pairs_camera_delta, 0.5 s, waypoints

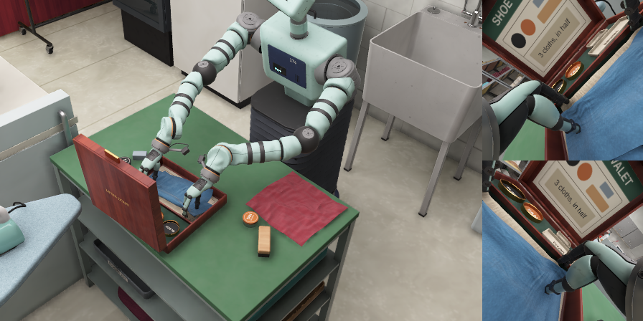R -318 74 1789, -19 84 51, -60 31 -74, 46, tips 12 10 107, 18 67 109, 3 71 108. L -163 159 1704, -18 84 51, 60 -31 73, 44, tips 13 -11 107, 20 -63 109, 4 -72 108. Base. Camera 2100, 4 -74 -67

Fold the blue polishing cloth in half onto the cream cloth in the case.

R: position x=+4 y=-23 z=-16 rotation rx=+0.6 ry=+0.2 rz=-0.3 grip=+35 thumb thumb_x=+0 thumb_y=-21 thumb_z=-4 index index_x=+0 index_y=+23 index_z=-4 middle middle_x=+0 middle_y=+20 middle_z=-3 | L: position x=+3 y=-23 z=-17 rotation rx=+0.5 ry=+0.0 rz=+0.1 grip=+37 thumb thumb_x=+0 thumb_y=+21 thumb_z=-3 index index_x=-2 index_y=-27 index_z=-4 middle middle_x=+0 middle_y=-19 middle_z=-3 | base forward=+0 left=+0 turn_left=+0.0
